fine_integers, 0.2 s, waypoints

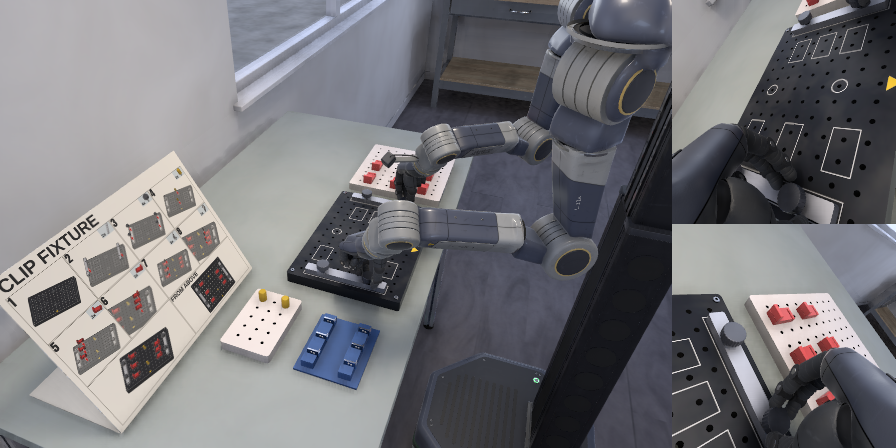R 385 -65 35, 0 -1 -100, 55 -84 0, 16, tips 13 31 124, 24 63 125, 6 62 124, -10 43 56, -22 42 51. L 390 236 33, -1 -1 -100, -72 70 0, 31, tips 16 -23 125, 24 -69 125, 6 -69 125, -10 -40 66, -21 -39 60. Base. Camera 196 962 709, 28 -76 -59, -94 -35 1
38546,-6463,3461,30050,9002,-47,1609,1328,3124,12379,2412,6276,12484,604,6190,12437,-975,4306,5616,-2172,4152,5093,39020,23616,3319,12226,-28851,54,3104,1623,-2285,12461,2364,-6890,12534,612,-6888,12494,-967,-4021,6579,-2123,-3865,5963,0,0,0

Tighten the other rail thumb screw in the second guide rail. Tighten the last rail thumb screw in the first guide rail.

38564,-6381,3498,30084,8892,-57,76,2848,6026,11169,2073,4691,11880,493,4733,11773,-998,4255,5599,-2136,4153,5086,38983,23714,3368,18234,-25595,-54,2979,1578,-2406,12451,2375,-6938,12520,610,-6895,12491,-976,-3987,6596,-2101,-3866,5975,16,-17,-2
